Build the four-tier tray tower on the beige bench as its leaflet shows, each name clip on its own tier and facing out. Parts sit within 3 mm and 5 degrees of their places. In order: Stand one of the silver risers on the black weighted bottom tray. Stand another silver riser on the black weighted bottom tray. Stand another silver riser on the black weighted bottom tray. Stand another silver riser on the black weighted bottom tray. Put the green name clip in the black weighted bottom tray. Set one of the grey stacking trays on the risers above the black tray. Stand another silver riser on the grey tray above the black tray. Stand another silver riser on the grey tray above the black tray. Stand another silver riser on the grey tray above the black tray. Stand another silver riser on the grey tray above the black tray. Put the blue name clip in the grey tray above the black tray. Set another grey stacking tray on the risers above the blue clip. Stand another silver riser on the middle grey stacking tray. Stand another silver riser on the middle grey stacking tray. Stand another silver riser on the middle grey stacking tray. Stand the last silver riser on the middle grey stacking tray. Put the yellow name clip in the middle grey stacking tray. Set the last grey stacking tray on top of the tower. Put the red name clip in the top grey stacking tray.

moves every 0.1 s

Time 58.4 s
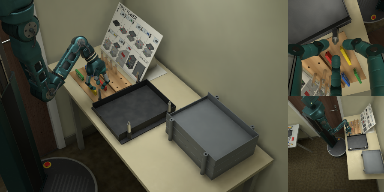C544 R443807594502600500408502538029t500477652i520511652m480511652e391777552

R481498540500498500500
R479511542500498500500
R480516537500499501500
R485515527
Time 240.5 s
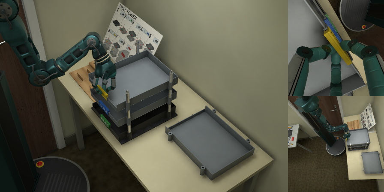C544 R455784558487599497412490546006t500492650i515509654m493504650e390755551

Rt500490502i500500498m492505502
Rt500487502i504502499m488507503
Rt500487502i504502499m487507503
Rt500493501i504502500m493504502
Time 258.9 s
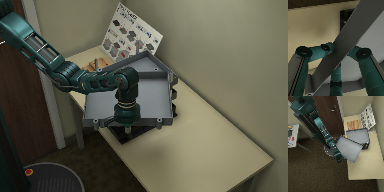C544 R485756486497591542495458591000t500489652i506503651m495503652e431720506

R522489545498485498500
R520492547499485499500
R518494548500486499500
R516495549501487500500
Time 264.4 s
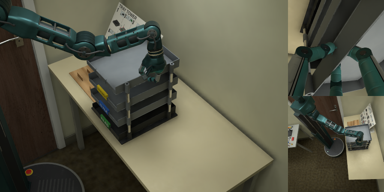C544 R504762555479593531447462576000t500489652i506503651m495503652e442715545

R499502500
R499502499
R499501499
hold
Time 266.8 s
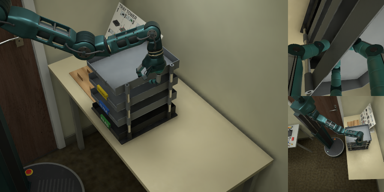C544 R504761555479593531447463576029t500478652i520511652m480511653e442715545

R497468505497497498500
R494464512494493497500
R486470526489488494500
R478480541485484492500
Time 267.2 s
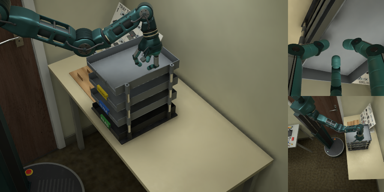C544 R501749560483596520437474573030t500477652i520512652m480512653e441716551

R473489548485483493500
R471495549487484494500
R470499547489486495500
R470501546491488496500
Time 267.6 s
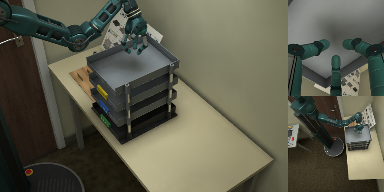C544 R487746583492600495418497558030t500477652i520512652m480512653e430723568

R470502545492489496500
R469503545492489496500
R468505545492489496500
R468506544493490496500
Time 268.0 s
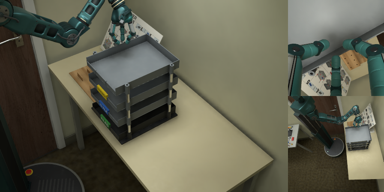C544 R473747602501598482410509543030t500477652i520512652m480512653e417727581

R468508542494491497500
R470509538495491497500
R477507529496493497500
R485505519498495498500
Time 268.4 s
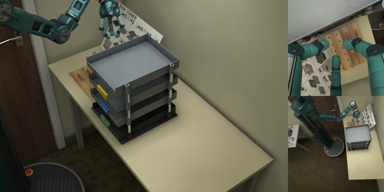C544 R462750617509596475406517531030t500477652i520512652m480512653e407728589

R493502509
R498501502
hold
hold
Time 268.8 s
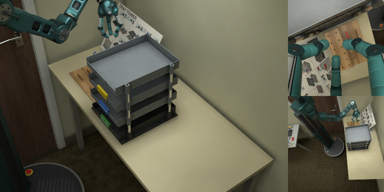C544 R461751618509596475406517530030t500477652i520512652m480512653e405728590

hold
R500500500499500500500
R500505500e500505500
R500513500e500514500
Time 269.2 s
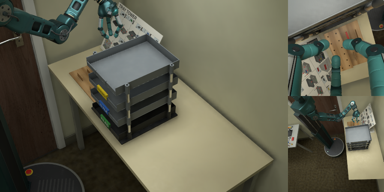C544 R461753618509596474406517530030t500477652i520512652m480512653e405729590

R500520500e500521499
R500523500e500522499
R500522500e500521499
R500516500e500518500
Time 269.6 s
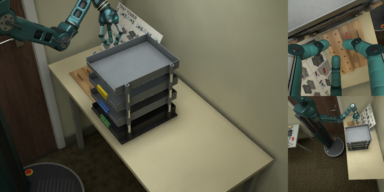C544 R461762618509596474406517530030t500477652i520512652m480512653e405738590

R500507500
hold
hold
hold
hold
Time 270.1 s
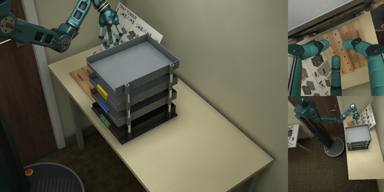C544 R461763618509596474406517530030t500477652i520512652m480512653e405740590

R496508503501500500500
R492518506
R488529508502501501500
R486537510503502501500
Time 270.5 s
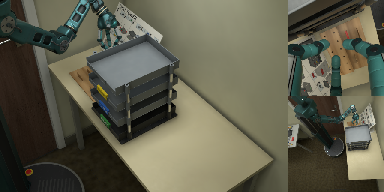C544 R458770621508597476406516531030t500477652i520512652m480512653e403743589

R486543509504503501500
R486547508504503502500
R487548505505503503500
R488548503506503503500
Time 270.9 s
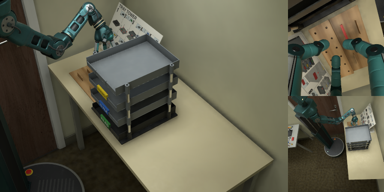C544 R451791624504598481407511536030t500477652i520512652m480512653e398748586

R490548502506504503500
R490549500506503504500
R491546499506503504500
R492542498506502504500
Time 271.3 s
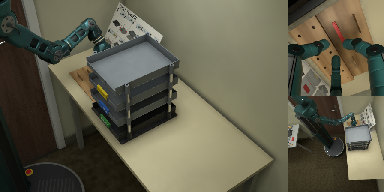C544 R447812625498599490409502541030t500477652i520512653m480512653e397751582

R495532498506502503500
R496522497504501502500
R498511498
R500503500501500500500
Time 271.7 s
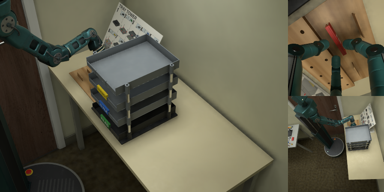C544 R445823624494600495410497542030t500477652i520512653m480512653e396752580

hold
hold
R500509500
R500518501500501500500
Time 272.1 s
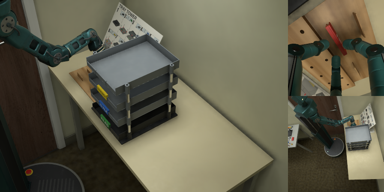C544 R445824624494600496410497542030t500477652i520512653m480512653e397752580

R500520501
R500518501
R500511500
hold
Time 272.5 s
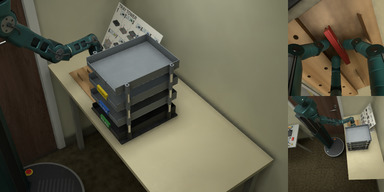C544 R445832625494600496410496543030t500477652i520512653m480512653e398749583

hold
hold
R500500500t500505500i496497500m505497500
hold
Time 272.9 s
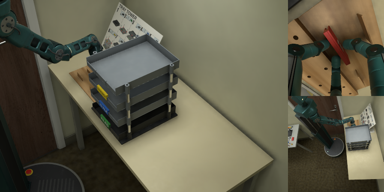C544 R445832624494600496410497543028t500478652i519511653m481511653e398750583

Rt500505500i496497500m505497500
Rt500505500i495497500m505497500
Rt500505500i495497500m505497500
Rt500505500i495497500m505497500
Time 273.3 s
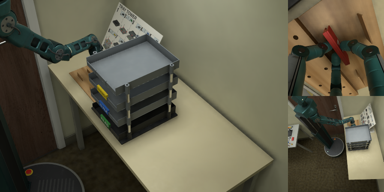C544 R445832624494600496410497543015t500485653i515508653m487508653e398749583

Rt500505500i500500499m501499499
Rt500506500
Rt500504499
Rt500505497i488493495m509495496
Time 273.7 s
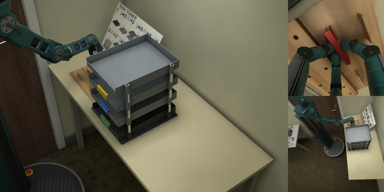C544 R445832624494600496410497543013t500489653i516509653m488507652e398749583

Rt500510493i482489491m515491492
Rt500514491i477487487m519489488
hold
Rt500511494
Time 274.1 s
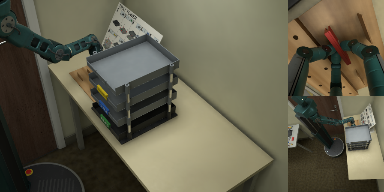C544 R445832624494600496410497543006t500492650i515509653m493504650e398749583

hold
hold
R500491500
R500482500
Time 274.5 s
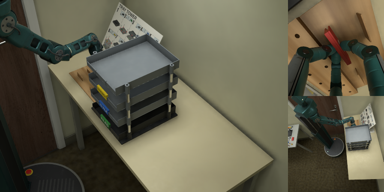C544 R445829625494600496410497543005t500492650i515509653m493504650e398750582

R501472499498500500500
R502463499496499499500
R504457499494499498500
R506455497492499498500
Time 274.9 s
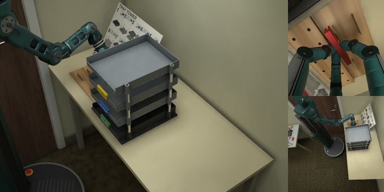C544 R446812624497599490410502543005t500492650i515509653m493504650e397751581

R507455497491499497500
R507460497492499497500
R506470497495499498500
R504480498497500499500
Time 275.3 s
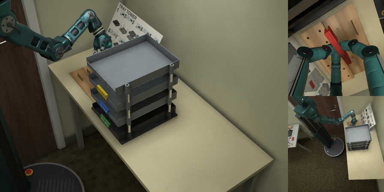C544 R449797622501598480409509541005t500492650i515509653m493504650e398749585

R502489499498500499500
hold
hold
hold
B496500500
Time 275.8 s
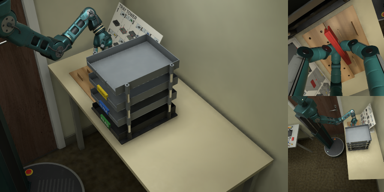C544 R449795622501598479409510541005t500492650i515509653m493504650e398748586

B486500500
B471500500
B458500500
B448500500
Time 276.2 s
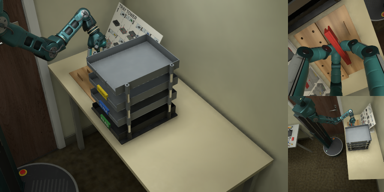C544 R439796621501598479409509541005t500492650i515509653m493504650e387748585

B444500500
B444500500
B449500499
B459500499
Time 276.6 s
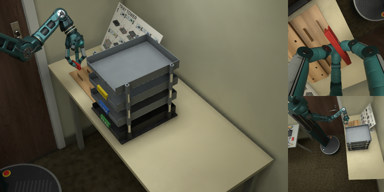C544 R413795620502598479409510541005t500492650i515509653m493504650e363748583

B472500500
B487500500
hold
hold
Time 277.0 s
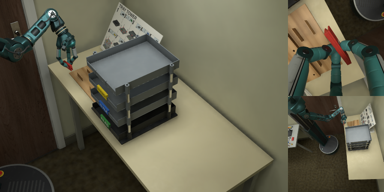C544 R406795619502598479409510541005t500492650i515509653m493504650e355748583

hold
hold
hold
hold
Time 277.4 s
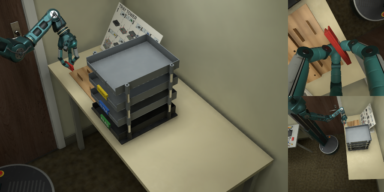C544 R407795619501598479409510541005t500492650i515509653m493504650e355748583

hold
hold
hold
R504491496
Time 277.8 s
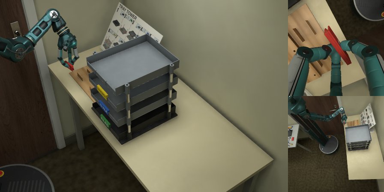C544 R407795619501598479409510541005t500492650i515509653m493504650e355748583

R508480492499499500500
R514468488499498500500
R519459485499498500500
R522455482499498499500
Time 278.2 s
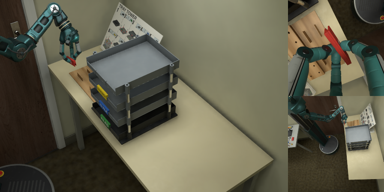C544 R413782614502598478408511539005t500492650i515509653m493504650e359746582

R522454480498498499500
R522454480498497499500
R522455479499497499500
R523457476500497499500
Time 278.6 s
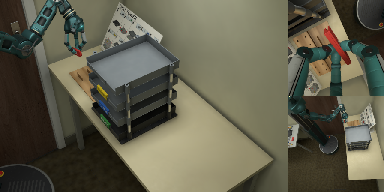C544 R421764607504597477407512535005t500492650i515509653m493504650e367742582

R525460472500497500500
R527466467500498500500
R529472463502499501500
R530481458504500502500
